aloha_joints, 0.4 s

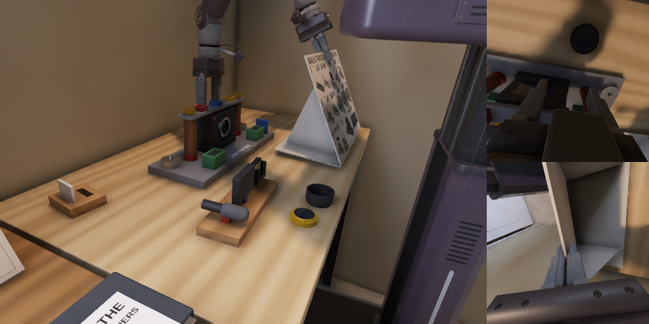R joints 20 11 50 107 -13 41 86, 212 -279 262, -49 3 -87, 87 -7 -50, 7. L joints -31 72 14 53 0 41 26, 505 -76 132, 0 0 -100, -9 -100 0, 66. Torso joints 865. Base. Camera 86 725 331, 32 -86 -40, -93 -37 5
[-0.538, 1.250, 0.249, 0.930, -0.008, 0.707, 0.452, 0.70, 0.350, 0.197, 0.868, 1.868, -0.220, 0.719, 1.500, 0.07, 0.865, 0.000, 0.000, 0.000]

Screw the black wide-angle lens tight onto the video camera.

[-0.538, 1.250, 0.250, 0.930, -0.008, 0.707, 0.452, 0.70, 0.416, 0.246, 0.876, 1.824, -0.278, 0.708, 1.488, 0.00, 0.865, 0.000, 0.000, 0.000]
